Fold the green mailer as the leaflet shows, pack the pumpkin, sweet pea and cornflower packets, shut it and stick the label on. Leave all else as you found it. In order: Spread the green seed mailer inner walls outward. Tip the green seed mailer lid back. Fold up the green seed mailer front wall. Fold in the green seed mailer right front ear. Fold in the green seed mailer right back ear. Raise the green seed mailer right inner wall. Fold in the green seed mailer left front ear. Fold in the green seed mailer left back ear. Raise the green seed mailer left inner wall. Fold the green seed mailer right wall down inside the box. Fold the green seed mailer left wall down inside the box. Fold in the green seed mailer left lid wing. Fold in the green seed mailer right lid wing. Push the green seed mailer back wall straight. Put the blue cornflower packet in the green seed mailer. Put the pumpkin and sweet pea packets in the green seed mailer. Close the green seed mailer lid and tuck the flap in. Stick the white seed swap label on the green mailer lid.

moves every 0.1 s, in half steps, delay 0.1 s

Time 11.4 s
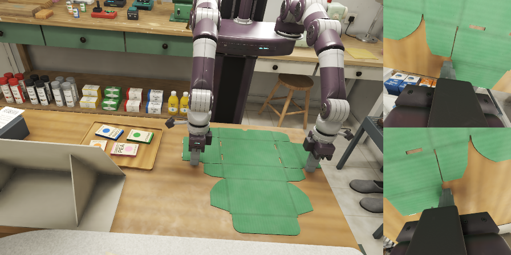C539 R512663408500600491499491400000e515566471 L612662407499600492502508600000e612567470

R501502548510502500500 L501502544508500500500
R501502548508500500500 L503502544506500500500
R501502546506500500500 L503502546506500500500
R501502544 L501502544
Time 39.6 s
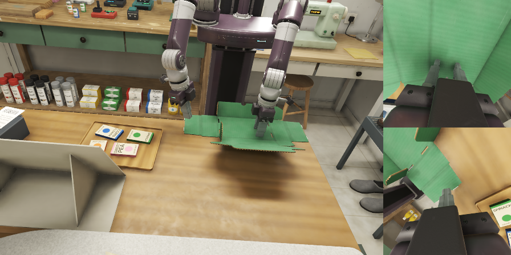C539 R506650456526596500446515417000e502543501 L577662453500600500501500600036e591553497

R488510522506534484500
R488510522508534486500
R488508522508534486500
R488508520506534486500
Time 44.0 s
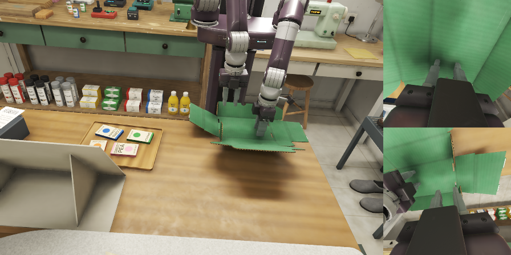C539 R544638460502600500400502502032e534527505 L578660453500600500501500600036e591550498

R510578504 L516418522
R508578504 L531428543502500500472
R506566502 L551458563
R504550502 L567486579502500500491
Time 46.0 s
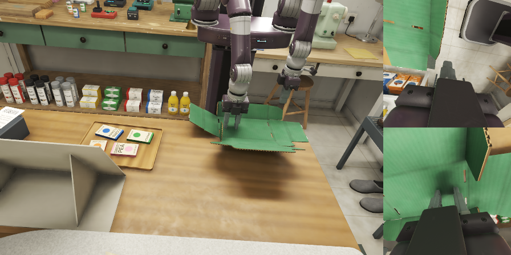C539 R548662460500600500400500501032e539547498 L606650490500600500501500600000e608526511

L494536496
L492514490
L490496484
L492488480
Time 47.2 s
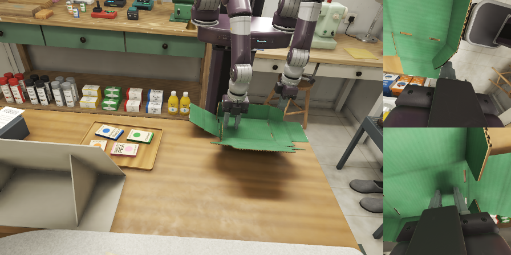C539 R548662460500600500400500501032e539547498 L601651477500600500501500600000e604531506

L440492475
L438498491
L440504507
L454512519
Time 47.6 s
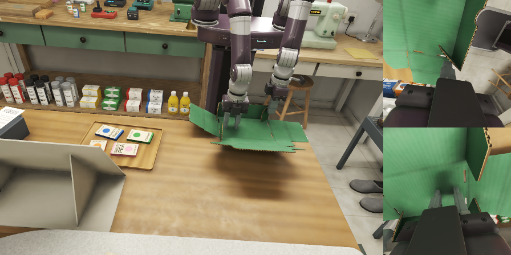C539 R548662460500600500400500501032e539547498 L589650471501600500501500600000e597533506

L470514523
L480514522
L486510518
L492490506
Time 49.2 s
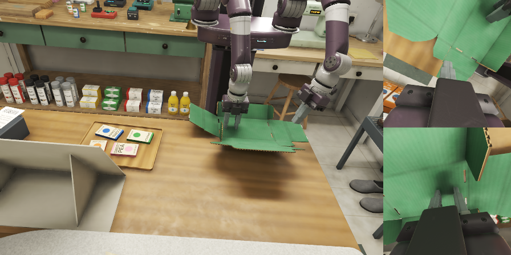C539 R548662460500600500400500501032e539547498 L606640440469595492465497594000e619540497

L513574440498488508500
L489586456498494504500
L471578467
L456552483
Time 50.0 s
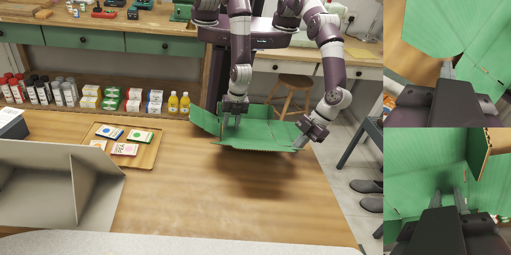C539 R548662460500600500400500501032e539547498 L602660425462592487456495590000e619568490

L498478518494514496500
L498474520494522490500
L496474522492526484500
L488478522492528480500
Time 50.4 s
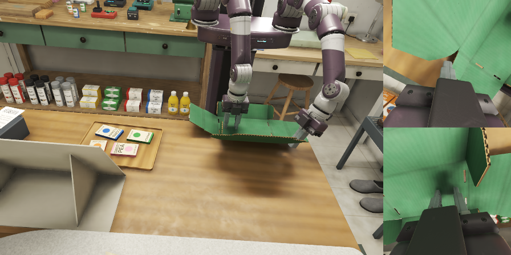C539 R548662460500600500400500501032e539547498 L602656429465593486465501594000e618560491

L478482524492530480500
L469484535494532480500
L463488545496530478500
L451494539498522478500
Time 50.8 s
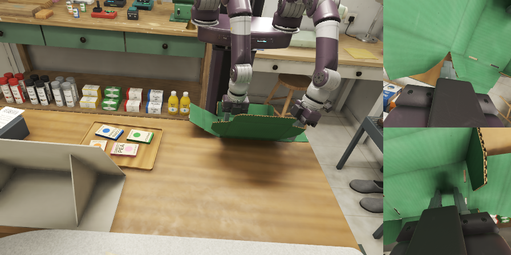C539 R548662460500600500400500501032e539547498 L599650434476596486487511598000e613549494

L444494523500512478500
L442504507500506480500
L444516495498502484500
L456526489496500488500
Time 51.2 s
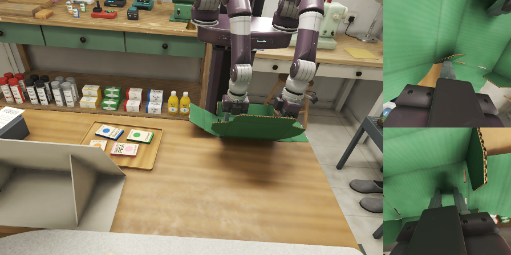C539 R548662459500600500400500501032e539547498 L588650439490599487500513599000e602545497

L468526487494498490500
L480526490494498492500
L486522490494500494500
L492512494496500496500
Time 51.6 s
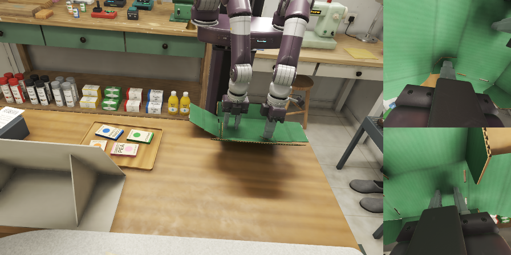C539 R548662459500600500400500501032e539547498 L581655437498599484500516599000e594552496

hold
hold
hold
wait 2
L500500496
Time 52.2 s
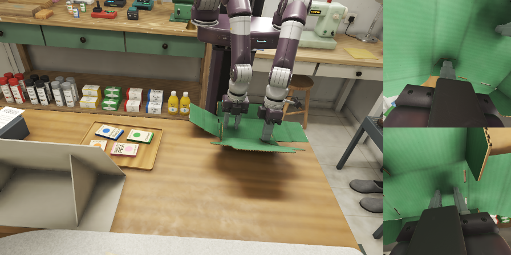C539 R548662459500600500400500501032e539547498 L580657437500598482501518598000e593553496

hold
hold
hold
L498482504
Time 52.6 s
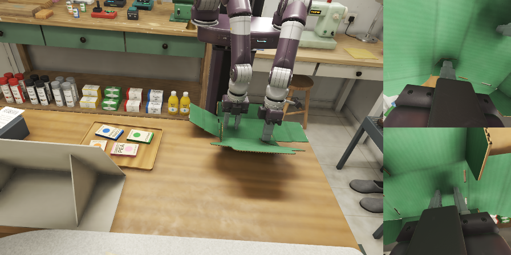C539 R548662459500600500400500501032e539547498 L580657436500598482501518598000e593554496

L500460510
L504434520
L509420530
L533438553
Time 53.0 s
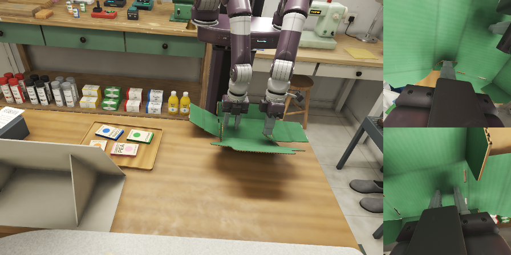C539 R548662459500600500400500501032e539547498 L580649438500598482500518598000e594545499

L557466571
L571488579
L577500579504500504500
L581516563504500516500
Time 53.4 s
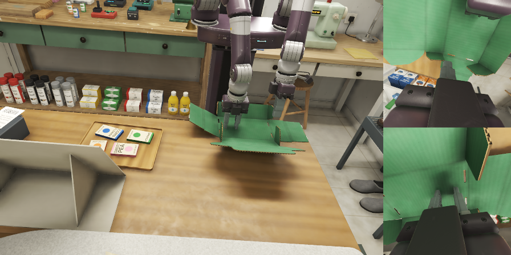C539 R548662459500600500400500501032e539547498 L590639452499598481501519598000e600530506

L587530544502500526500
L590540528499500532500
L588542520497500536500
L584542517497500538500
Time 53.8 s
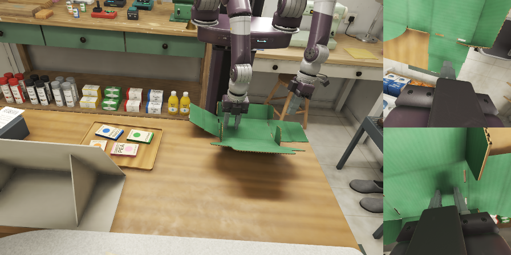C539 R548662459500600500400500501032e539547498 L609645463483597482497518598000e617530510

L584542517497500538500
L582544517497500536500
L574548517497500534500
L538556513500500524500
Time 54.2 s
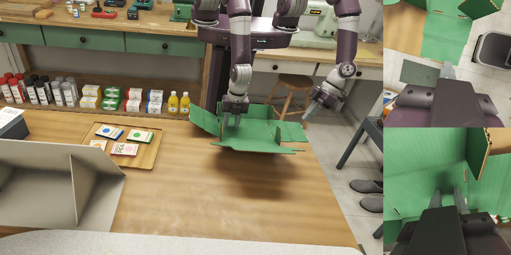C539 R548662459500600500400500501032e539547498 L627654467456587480492518598000e638545512

L498562506500500512500
L470560501
L462548501
L466520501
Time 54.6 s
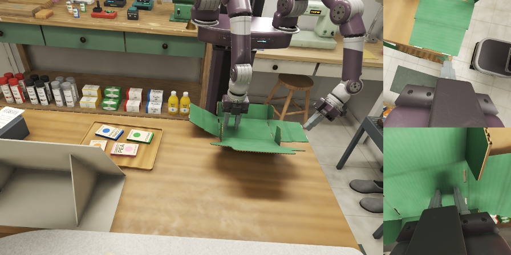C539 R548662459500600500400500501032e539547498 L629667469445581480490517598000e645560510

L476494500
L484474500
L490464500500500500500
L490454498
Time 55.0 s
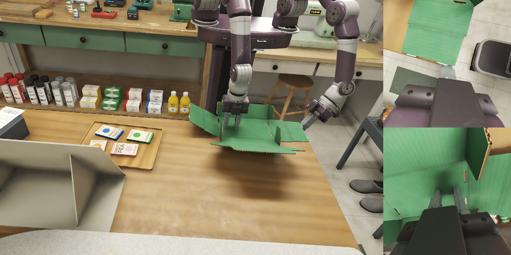C539 R548662459500600500400500501032e539547498 L624668469445581480489517598000e642559510

L484446500
L474440502
L466438501
L458440499
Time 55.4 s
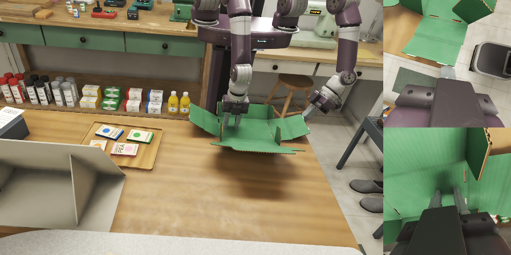C539 R548662459500600500400500501032e539547498 L622656469446581479489518598000e639549512

L452442499
L446448501
L442454501
L440462499
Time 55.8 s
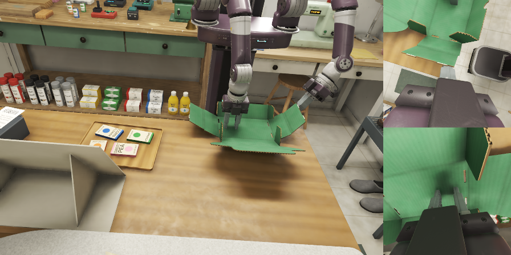C539 R549662459500600500400500501032e539547498 L612644469446582479489518598000e632538516

L446466499
L478452500
L508440498502500500518
L508458484506502490500
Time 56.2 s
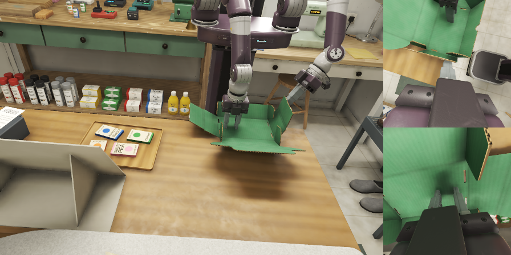C539 R549662459500600500400500501032e539547498 L603635469446582479489518598000e625530519

L493486466510504476526
L479510454513504468500
L471522451513504464521
L467526451513504464500
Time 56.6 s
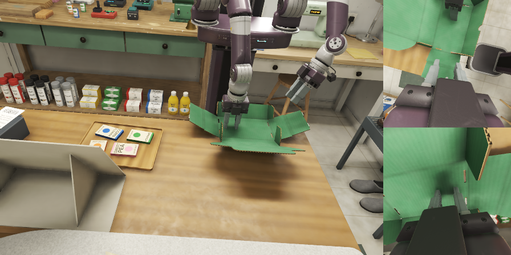C539 R549662459500600500400500501032e539547498 L602630463458590486493512599038e621526516

L467526451513504464521
L467526453513504464500
L469524453511502464511
L475520462509502470500
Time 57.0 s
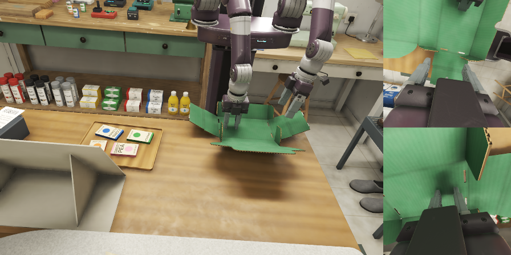C539 R549662459500600500400500501032e539547498 L595636453483598497499503600080e609532505

L483514472506502478500
L490508486502500488500
hold
L500500500
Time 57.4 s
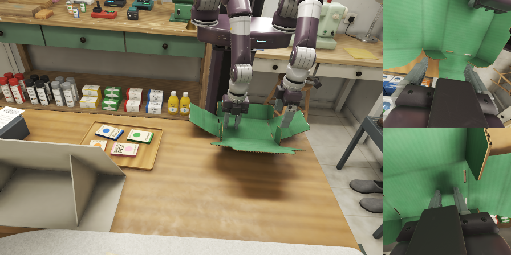C539 R549662459500600500400500501032e539547498 L591639447500600502501498600091e601540500

hold
L500502498
R498518504504500500500 L498514496
R498518504510500500500 L498526496500500500497
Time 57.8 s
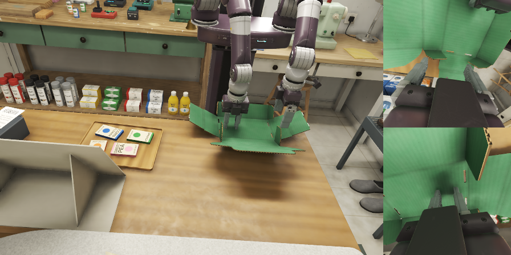C539 R549662459500600500400500501032e539547498 L591639447500600502501498600091e601540500

R498518504512500498500 L498530506
R500516506514500498500 L500524516
R500516506514500500500 L500512528502500500500
R500516506514500500500 L501504538508500498500
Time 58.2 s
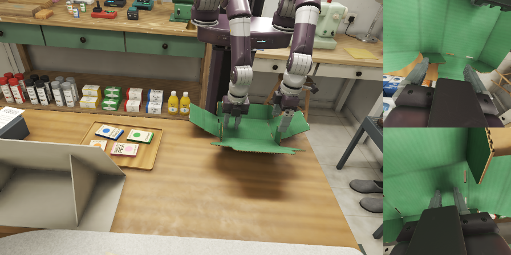C539 R548662459500600508400500501032e538549496 L591645447500600501501499600089e601543499

R500516506512500498500 L503504546514500498500
R500516506514500498500 L503506546518500500500
R500516506514500498500 L501510546520500500500
R500516508512500498500 L501512546522500498500
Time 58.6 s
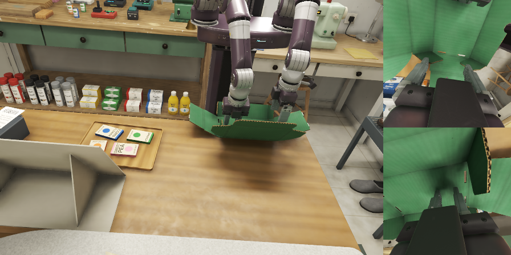C539 R548662459500599516400500501032e538553495 L591643455500600506501494600088e601539501

R500516508508500500500 L501514544520500498500
L503518538516500500500
L502520526502500500500
L502520512490500500500
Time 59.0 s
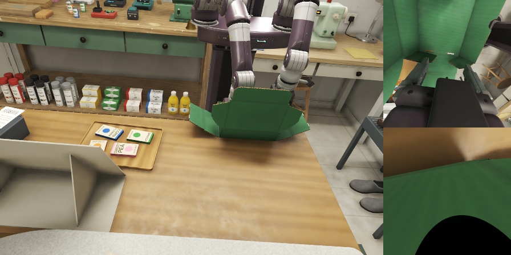C539 R548661459499598521400499501032e538555494 L591644463500599516500484599087e600539502

R500518508504500498500 L500518502492500500500
L500516494500500500486
L500520492
L498522492504500500484
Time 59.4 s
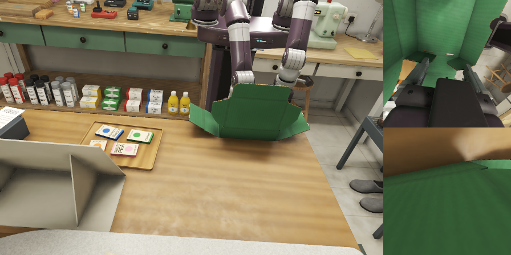C539 R548662459500598521400500501032e538556494 L591646463500600509500491600076e600537503

L498524492
L498524492500500500488
L498526490496500500500
L498524492494500500490
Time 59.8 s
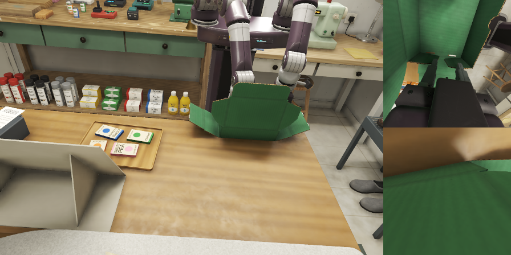C539 R548662459500598521400500501032e538556494 L590647461500599511500489599044e600540502

L498524496494500502500
hold
hold
R500510508
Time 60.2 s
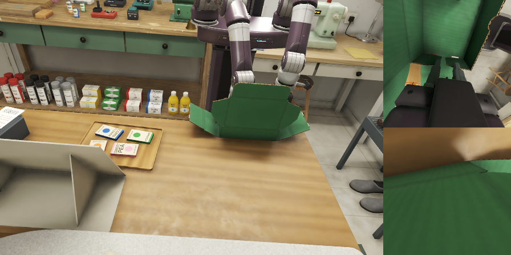C539 R548662459500598521400500501032e538556494 L590648460500600506501494600032e600540502

R500502508
R500490508 L502518502502500500500
R500476506502500500492
R500454502492500500500
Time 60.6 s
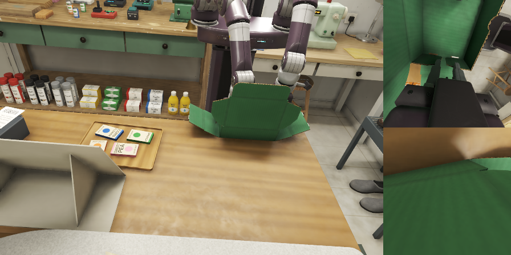C539 R548661460500598522400500501032e538555494 L590648460500600507501493600032e600540502

R498438506484500500489
R494416508476500500500
R484406510474500498496
R454426509480500492500
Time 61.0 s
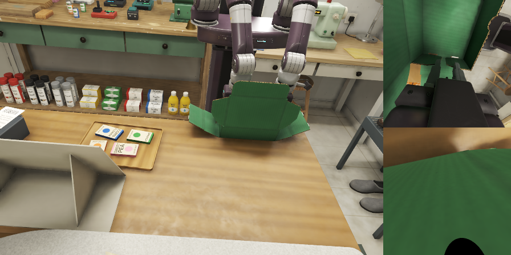C539 R548648461500599510400500501013e537538500 L590648460500600507501493600032e600540502

R420458505488500486500
R400482502496500482500
R396492502500500480492
R396498502500500480500
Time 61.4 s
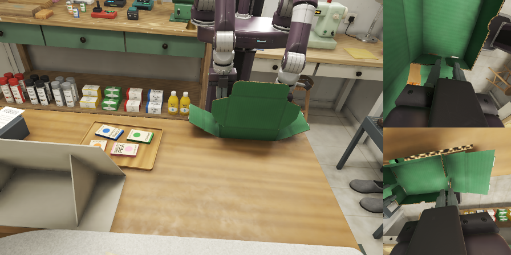C539 R533636463510599499401510500008e524525506 L590648460500600507501493600032e600540502

R396502500500500480500
R400516500500500478500
R406532496500500476500
R422550495498500476500
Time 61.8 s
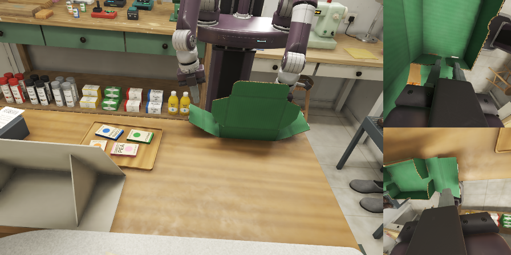C539 R511637463527596500404527501000e505528506 L590648460500600507501493600032e600540502

R444562495498500478500
R486568496500500486500 L502518502
R524562496
R544534499
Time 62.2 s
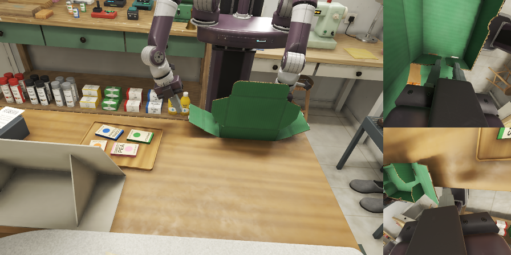C539 R499650463543590500410543501000e491544503 L590648460500600507501493600032e600540502

R548504499
R542478499
R536462501
R540456501
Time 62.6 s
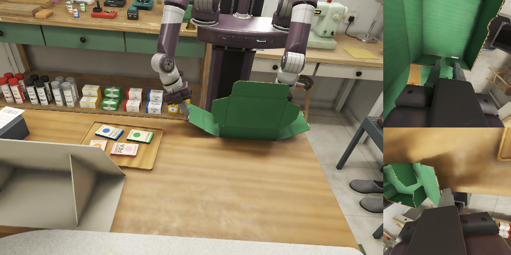C539 R507652462542591500409542501000e496544501 L590648460500600507501493600032e600540502

R548454499
R558454499
R564458499500500498512
R564468499
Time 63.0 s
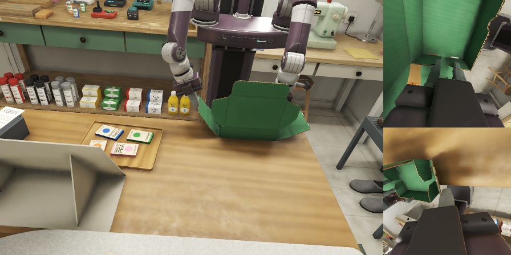C539 R517643462542591499409542501000e503534503 L590648460500600507501493600032e600540502

R564482499500500498540
R560498499500498494533
R554512499500498490524
R544528499500500488500
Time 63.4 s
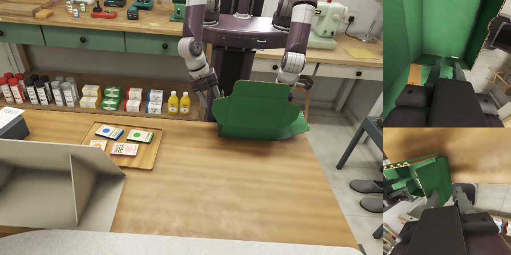C539 R530638462543590499410543501045e511531504 L590648460500600507501493600032e600540502

R536540499500500488500
R532540499500500502500
R530534501500500518494
R522526498495502530500
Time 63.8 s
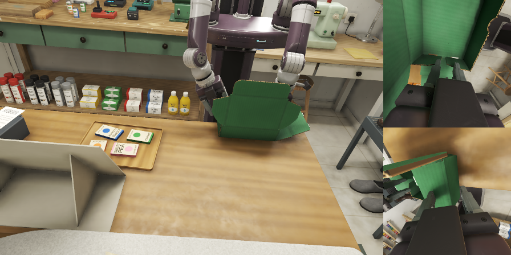C539 R538646462548588499412548501064e514537501 L589648460500600507501493600032e600540502

R512520498493502536500
R506512498493502536500
R502510498493504534500
R500508498491504532500
